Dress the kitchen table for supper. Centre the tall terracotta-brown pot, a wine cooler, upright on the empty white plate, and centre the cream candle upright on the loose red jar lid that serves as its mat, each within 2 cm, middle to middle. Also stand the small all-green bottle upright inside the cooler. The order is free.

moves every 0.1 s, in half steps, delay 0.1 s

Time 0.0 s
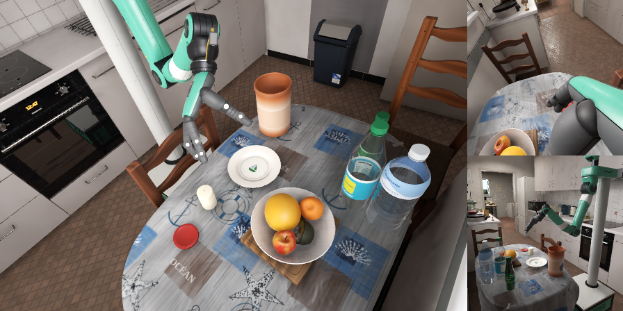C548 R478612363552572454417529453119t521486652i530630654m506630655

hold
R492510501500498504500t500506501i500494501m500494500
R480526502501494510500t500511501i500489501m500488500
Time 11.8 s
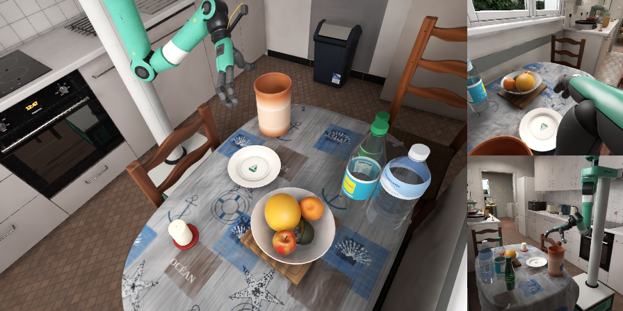C548 R497625436548586481464499407119t521456630i530660631m505660632

R553486550499482492500
R538490533499486494500
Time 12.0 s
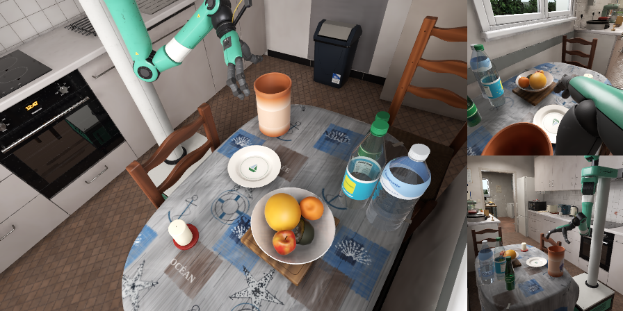C548 R504623443552584484472499404119t521456630i530660631m505660632

R520496518
hold
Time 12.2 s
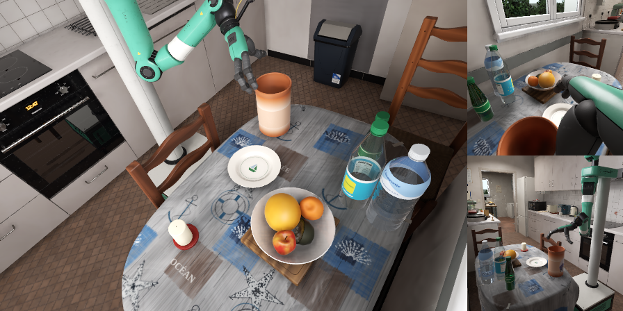C548 R508622447555582486477499403119t521456630i530660631m505660632

hold
hold
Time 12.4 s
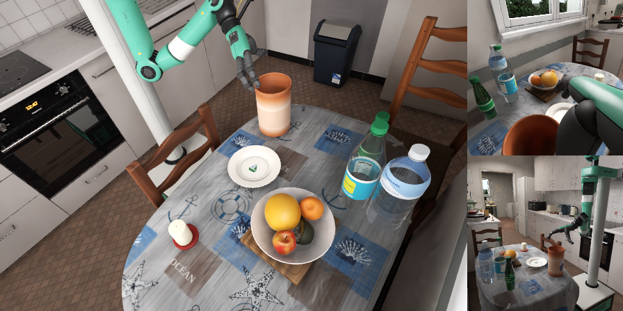C548 R509622448555582487477499403119t521456630i530660631m505660632

R510520499
R522542497
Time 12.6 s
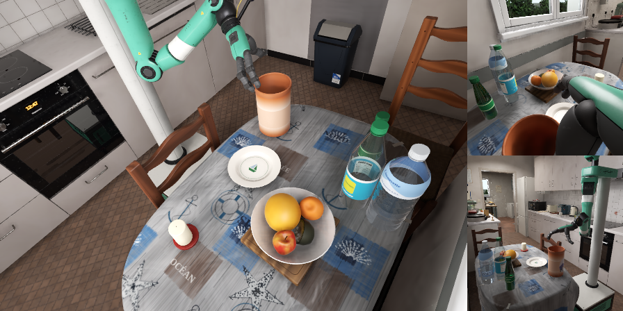C548 R509622448555582487478500403119t521456630i530660631m505660632

R524554495
R522552495
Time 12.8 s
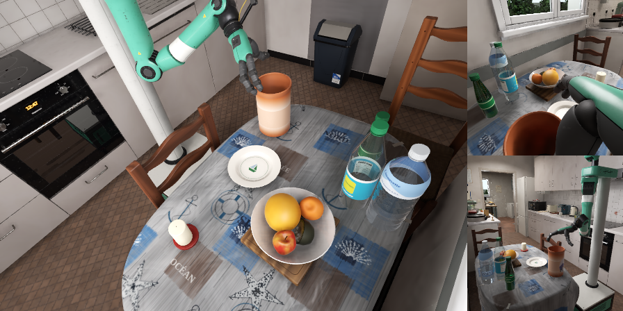C548 R512626447555582487478500403119t521456630i530660631m505660632

R518544498
R512532499
